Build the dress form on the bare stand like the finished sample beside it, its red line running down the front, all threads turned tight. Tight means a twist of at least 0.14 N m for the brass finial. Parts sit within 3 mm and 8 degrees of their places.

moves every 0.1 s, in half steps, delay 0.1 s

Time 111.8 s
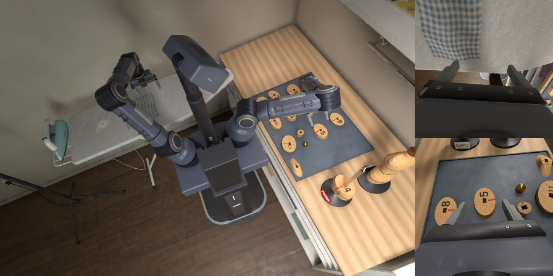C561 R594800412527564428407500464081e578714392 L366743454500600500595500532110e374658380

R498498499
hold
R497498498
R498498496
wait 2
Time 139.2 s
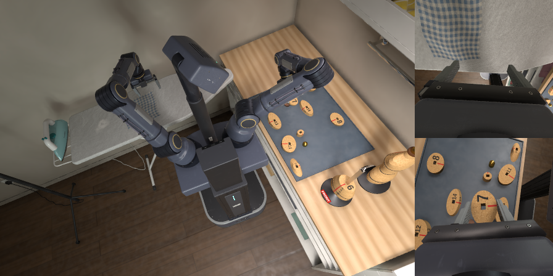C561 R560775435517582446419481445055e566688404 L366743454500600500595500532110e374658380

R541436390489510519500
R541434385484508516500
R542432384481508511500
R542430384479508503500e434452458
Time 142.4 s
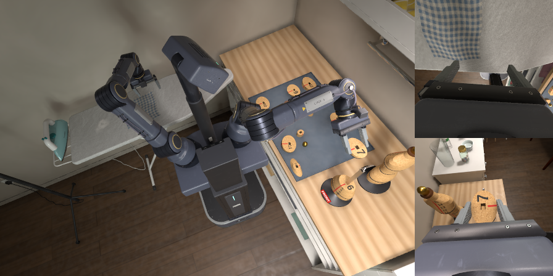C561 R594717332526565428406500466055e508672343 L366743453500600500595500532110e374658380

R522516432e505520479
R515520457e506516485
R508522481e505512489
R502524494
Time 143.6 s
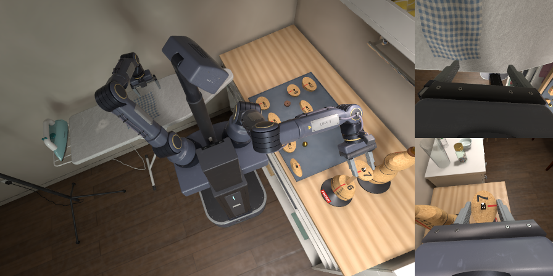C561 R599733317526564428406500466055e511680335 L366743453500600500595500532110e374658380

R500600500e529536479
R500608500e533544476
R500602500e535546478
R500592500e531544480
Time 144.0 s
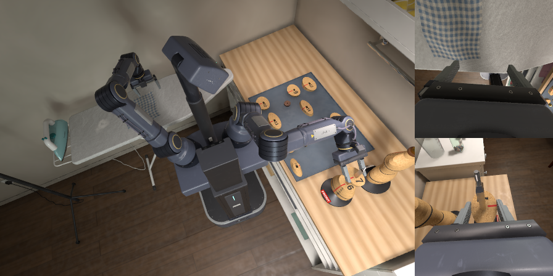C561 R599753317526564428406500466055e517687331 L366743453500600500595500532110e374658380

R500578500e528540483
R499554502e518530488
R499532502500500500512
R500514500
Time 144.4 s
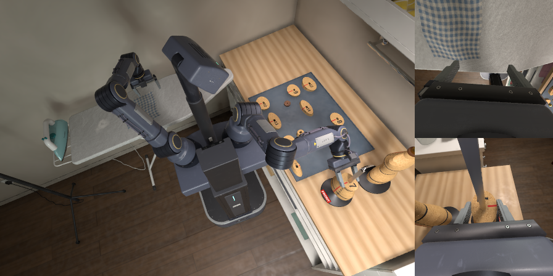C561 R599770317526564428406500466055e522696327 L366743453500600500595500532110e374658380

hold
hold
hold
hold
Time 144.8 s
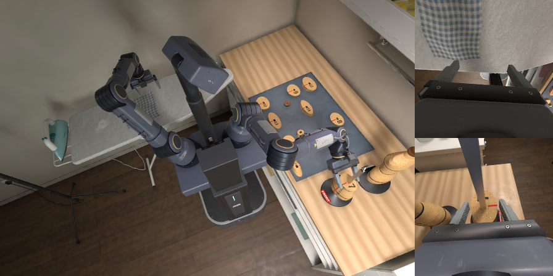C561 R599772317526564428406500466067e523697327 L366743453500600500595500532110e374658380

hold
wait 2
R492498519
R487496544500500500506
R486496575e528490516
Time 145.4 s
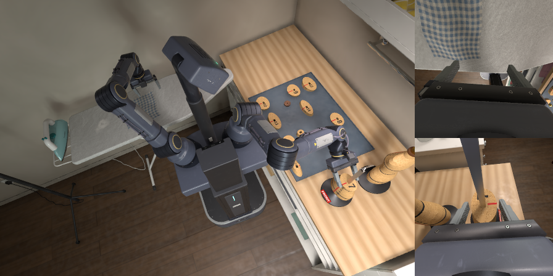C561 R598772320526564428406500466067e523696327 L366743453500600500595500532110e374658380

R489498599501500503500e549498524
R495506618502502508500e577506536
R504514626501504513500e599514550
R515518628502506518500e610522565
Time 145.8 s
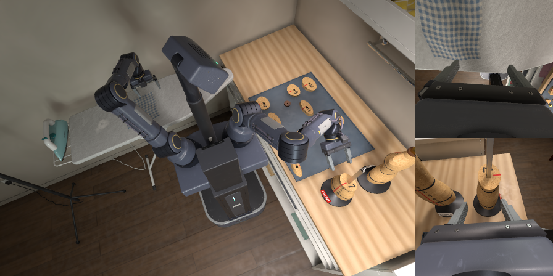C561 R596772341523566428406497466073e534696332 L366743453500600500595500532110e374658380

R522522631504506522500e611512590
R528524630507506519500e600506602
R530526627507506512500e586510604
R533528626507504507500e577520600
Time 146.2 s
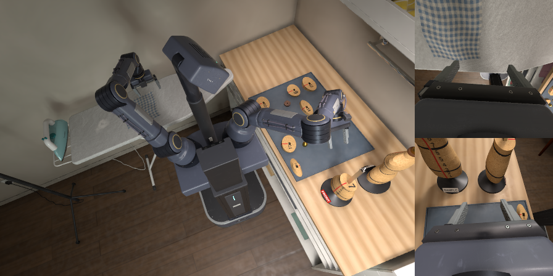C561 R601777369511570429406485470073e556698349 L366743453500600500595500532110e374658380

R537530627506502502500e569524605
R538532625502500494500
R537536620498496484500
R537542620495492479500e544544614
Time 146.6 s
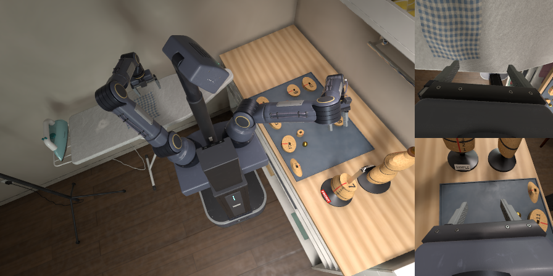C561 R609784395511571431405486472073e571704371 L366743454500600500595500532110e374658380

R536544614491490477500e534546617
R532548606493490481500e526558607
R526552590496494488500e518566587
R518544566498496492500e511556563
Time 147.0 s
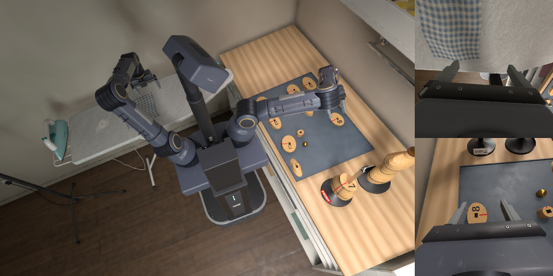C561 R617794419524565428406498466073e579715395 L366743454500600500595500532110e374658380

R511532541
R503516517
hold
hold
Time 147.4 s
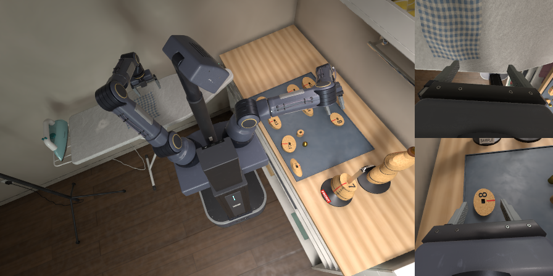C561 R619800427526564428406500466073e580724404 L366743454500600500595500532110e374658380

R501498498
hold
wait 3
R498496496
R496496495
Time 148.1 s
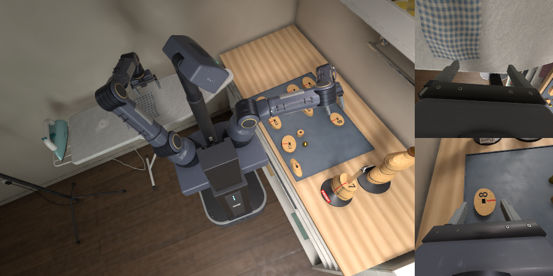C561 R619800427527564428406500465073e580724404 L366743454500600500595500532110e374658380

hold
hold
hold
R505508486
R508520474
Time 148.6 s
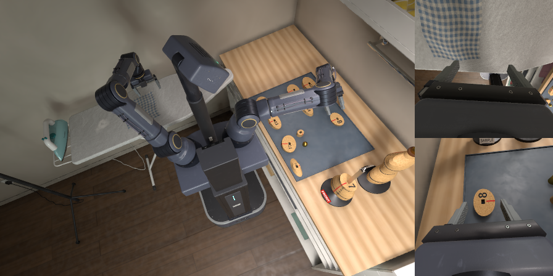C561 R619800426527564428406500465073e580724404 L366743454500600500595500532110e374658380

R511534466
R510542468
R508540474
R504532483
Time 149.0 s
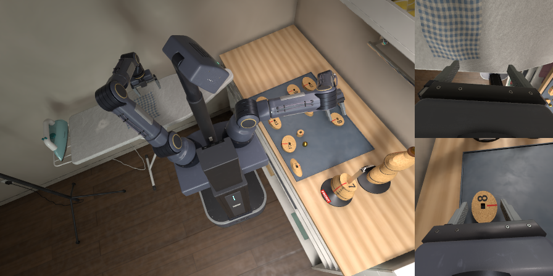C561 R621807420527564428406500465073e581727401 L366743454500600500595500532110e374658380

R500518493
hold
hold
R498498499500498500482
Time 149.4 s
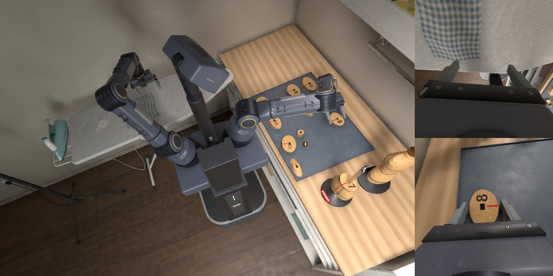C561 R622811419527564428406500465073e581730401 L366743454500600500595500532110e374658380

hold
R499498497500500500500
hold
hold
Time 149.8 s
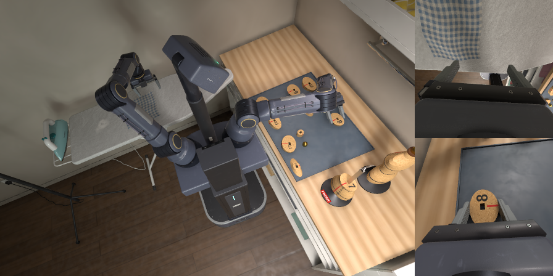C561 R622811419527564428406500465061e581730401 L366743454500600500595500532110e374658380

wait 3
R498478499
R497456493
R493426481503500499500
R488408468
